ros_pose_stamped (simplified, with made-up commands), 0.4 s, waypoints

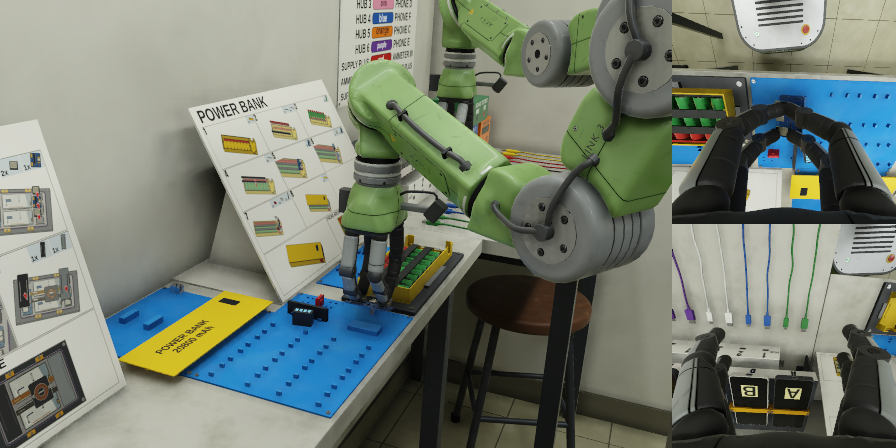R 328 -514 144, 0 0 -100, 0 100 0, 126, tips 18 -74 147, 18 74 147, -18 74 147, -18 -75 146. L 342 0 48, 0 0 -100, 10 99 0, 0, tips 18 6 145, 18 -6 144, -18 -12 147, -18 11 146. Base. Camera 127 829 420, 29 -90 -31, -95 -32 3
right_pose: {position: {x: 0.3277, y: -0.5139, z: 0.1441}, orientation: {x: -0.002, y: -1.000, z: 0.001, w: 0.000}}
right_gripper: {position: 0.1261}
right_thumb: {thumb_x: 0.0184, thumb_y: -0.0741, thumb_z: 0.1466}
right_index: {index_x: 0.0184, index_y: 0.0738, index_z: 0.1467}
right_middle: {middle_x: -0.0184, middle_y: 0.0738, middle_z: 0.1467}
right_ring: {ring_x: -0.0184, ring_y: -0.0747, ring_z: 0.1462}
left_pose: {position: {x: 0.3416, y: 0.0000, z: 0.0477}, orientation: {x: 0.052, y: 0.999, z: -0.001, w: 0.001}}
left_gripper: {position: 0.0000}
left_thumb: {thumb_x: 0.0184, thumb_y: 0.0060, thumb_z: 0.1448}
left_index: {index_x: 0.0184, index_y: -0.0061, index_z: 0.1437}
left_middle: {middle_x: -0.0184, middle_y: -0.0117, middle_z: 0.1473}
left_ring: {ring_x: -0.0184, ring_y: 0.0109, ring_z: 0.1463}
base: {forward: 0.0000, left: 0.0000, turn_left: 0.000}

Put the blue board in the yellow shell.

right_pose: {position: {x: 0.3276, y: -0.5144, z: 0.1437}, orientation: {x: -0.002, y: -1.000, z: 0.002, w: 0.000}}
right_thumb: {thumb_x: 0.0184, thumb_y: -0.0738, thumb_z: 0.1467}
right_index: {index_x: 0.0184, index_y: 0.0736, index_z: 0.1467}
right_middle: {middle_x: -0.0184, middle_y: 0.0736, middle_z: 0.1467}
right_ring: {ring_x: -0.0184, ring_y: -0.0743, ring_z: 0.1463}
left_pose: {position: {x: 0.3312, y: -0.1512, z: 0.0617}, orientation: {x: 0.052, y: 0.999, z: -0.001, w: 0.000}}
left_thumb: {thumb_x: 0.0184, thumb_y: 0.0010, thumb_z: 0.1423}
left_index: {index_x: 0.0184, index_y: -0.0004, index_z: 0.1412}
left_middle: {middle_x: -0.0184, middle_y: 0.0036, middle_z: 0.1403}
left_ring: {ring_x: -0.0184, ring_y: -0.0019, ring_z: 0.1404}
base: {forward: 0.0000, left: -0.0001, turn_left: 0.000}
